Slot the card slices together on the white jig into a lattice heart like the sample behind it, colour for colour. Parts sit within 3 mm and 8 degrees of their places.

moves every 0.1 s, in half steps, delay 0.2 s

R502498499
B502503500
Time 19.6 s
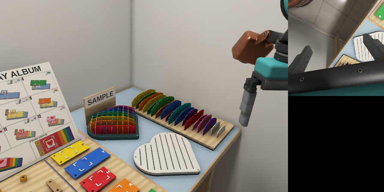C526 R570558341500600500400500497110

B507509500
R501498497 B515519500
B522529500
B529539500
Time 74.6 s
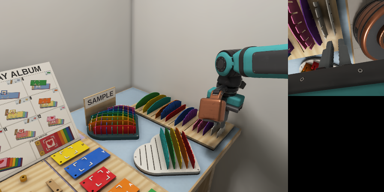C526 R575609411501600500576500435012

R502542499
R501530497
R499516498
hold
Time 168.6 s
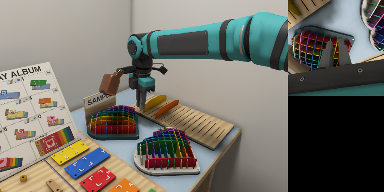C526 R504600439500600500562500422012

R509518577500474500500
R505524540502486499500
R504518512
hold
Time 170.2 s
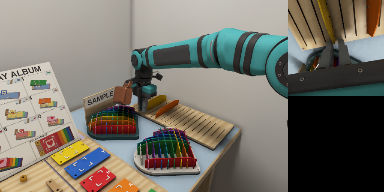C526 R506619455500600500576500435012

hold
hold
R502498499500500500488
hold
hold
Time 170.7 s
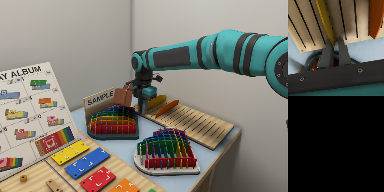C526 R506620455500600500576500435011

hold
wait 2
R501484497
R501468497
R501436497
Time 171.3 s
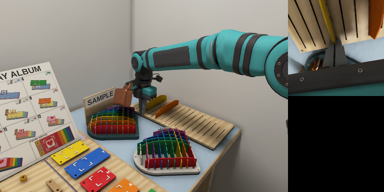C526 R506620455500600500576500435001

R503412496
R502392483500506500500
R500392462500512500500
R497420425500522500500
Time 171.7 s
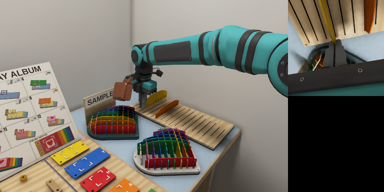C526 R506609455500600500576500435001

R494458395500532500500
R494488372500538500500
R494496368500540500500
R493498366500540500500
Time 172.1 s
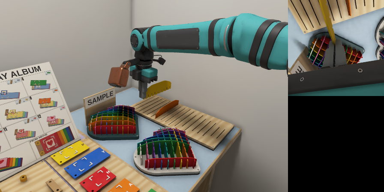C526 R505597441500600500565500424001

R494498368498540501500
R493500366498540501500
R494498368498540501500
R493498366500540500500
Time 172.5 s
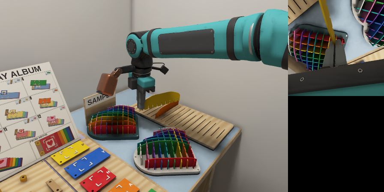C526 R503597418501600500544500410001

R495500369500540500500
R495508378500538500500
R496518394499532503500
R497526429499522503500
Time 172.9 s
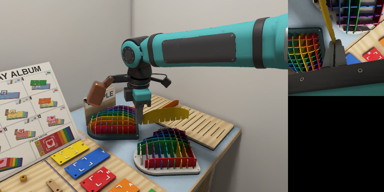C526 R502597394501600501520500402001

R500528462
R500520487
hold
hold
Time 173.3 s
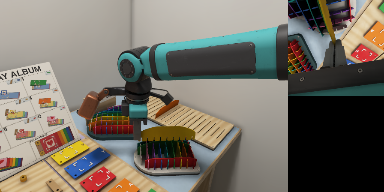C526 R501602383500600500507500400001

hold
hold
R504510498
R504524498500502500500
R504544498
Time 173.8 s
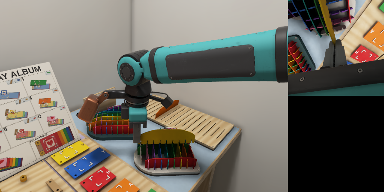C526 R501603382500600500508500400001

R502554499
R502554499
R502544499
R504532498
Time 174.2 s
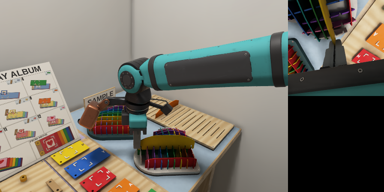C526 R501611382500600500507500400001

R503524496
R503514496
hold
R502498499
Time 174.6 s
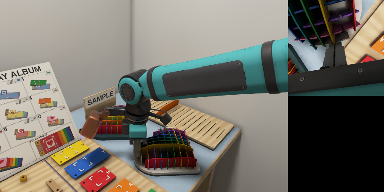C526 R501618382500600500507500400001

hold
hold
R502498499500500500511
hold
hold
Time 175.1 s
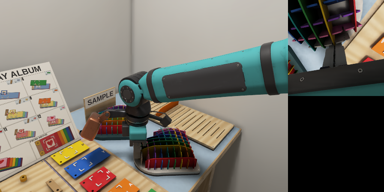C526 R501618382500600500507500400003

hold
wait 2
R501484497
R499468498
R497436499
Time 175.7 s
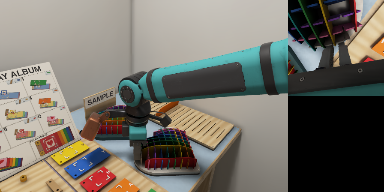C526 R501618382500600500507500400012

R499414503500498500500
R507408526500488500500
R516420557500478500500
R525452591500468500500
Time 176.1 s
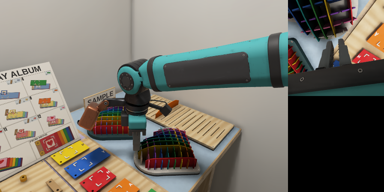C526 R501605383500600500509500400012

R533478609500460500500
R538496620500456500500
R539500622502454499500
R540502624502454499500
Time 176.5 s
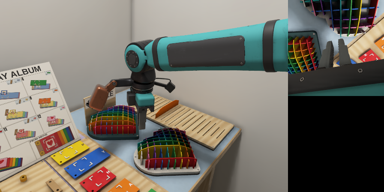C526 R506599401500600500531500405012

R539502622502454499500
R540502624502456499500
R539502622502456499500
R536504615502458499500
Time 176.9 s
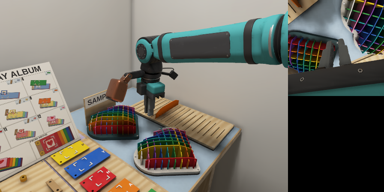C526 R513600423500600500557500418012

R533510600502462499500
R522520568502474499500
R514524535
R505518509
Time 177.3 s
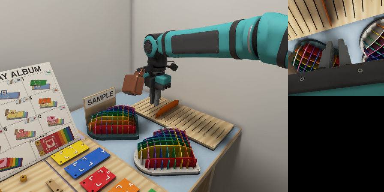C526 R518602442500600500574500433012

R503506501500500500500
hold
hold
hold
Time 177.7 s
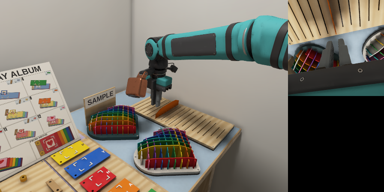C526 R519604444500600500576500434012

R503506496
R501518497
R502538499
R502554499
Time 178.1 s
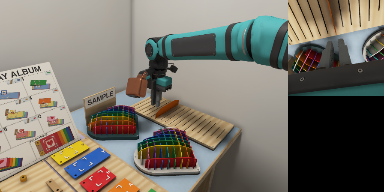C526 R519606443500600500575500434012

R504558498
R503552496
R501540497
R502528499
